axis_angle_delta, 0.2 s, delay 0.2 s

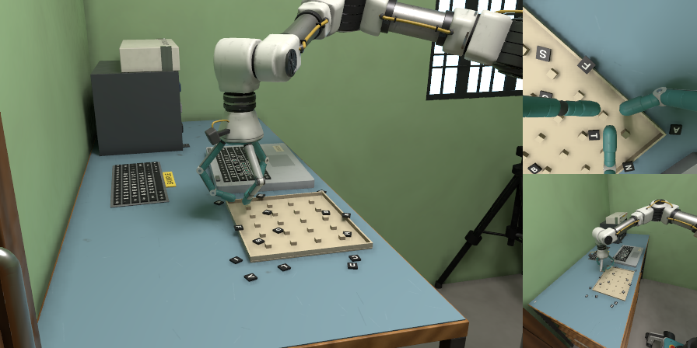R 653 -169 24, 0 0 -100, 25 -97 0, 24, tips 0 -18 167, 16 9 167, -16 9 168. Base. Camera 796 733 415, -19 -93 -33, -98 20 0

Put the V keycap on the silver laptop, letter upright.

position: 1.6 13.1 0.0; rotation: 0.11 -0.05 0.99 3.6; gripper: 2.4; thumb: 0.0 0.0 0.0; index: 0.0 0.0 0.0; middle: 0.0 0.0 0.0
base: 0.0 0.0 0.0
